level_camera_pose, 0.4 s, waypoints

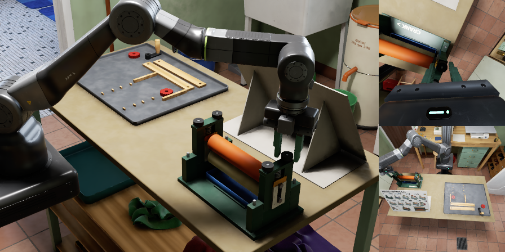R 217 704 1045, 0 100 0, 90 0 -44, 35. Base. Camera 890, -1 51 86, 100 1 0
R554676511500600500590500456035 B500500500

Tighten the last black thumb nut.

R554676511500600500593500537035
